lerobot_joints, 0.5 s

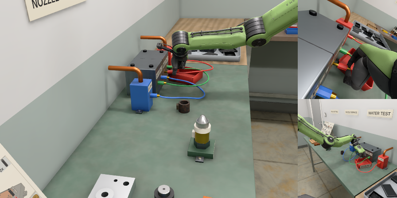R joints 21 44 59 -91 109, 416 -643 903, 12 -14 -98, -59 -81 4, 0, tips 15 35 106, 19 55 108, 6 45 63, -10 43 55. Torso joints 790. Base. Camera 921 509 1417, -28 -85 -45, -94 33 -5
{"j1.pos": 21.4, "j2.pos": 44.1, "j3.pos": 59.3, "j4.pos": -90.6, "j5.pos": 108.8, "grip.pos": 0, "thumb_x.pos": 15.3, "thumb_y.pos": 35.3, "thumb_z.pos": 105.9, "index_x.pos": 18.6, "index_y.pos": 54.9, "index_z.pos": 108.3, "middle_x.pos": 6.3, "middle_y.pos": 44.8, "middle_z.pos": 62.8, "ring_x.pos": -10.1, "ring_y.pos": 43.2, "ring_z.pos": 55.2, "t1.pos": 789.7, "forward.pos": 0.0, "left.pos": 0.0, "turn_left.pos": 0.0}

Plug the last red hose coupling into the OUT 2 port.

{"j1.pos": 21.4, "j2.pos": 44.1, "j3.pos": 59.4, "j4.pos": -90.5, "j5.pos": 109.0, "grip.pos": 0, "thumb_x.pos": 18.5, "thumb_y.pos": 46.6, "thumb_z.pos": 100.6, "index_x.pos": 20.9, "index_y.pos": 43.5, "index_z.pos": 101.7, "middle_x.pos": 6.3, "middle_y.pos": 44.8, "middle_z.pos": 62.8, "ring_x.pos": -10.1, "ring_y.pos": 43.2, "ring_z.pos": 55.1, "t1.pos": 789.7, "forward.pos": 0.1, "left.pos": 0.0, "turn_left.pos": 0.1}
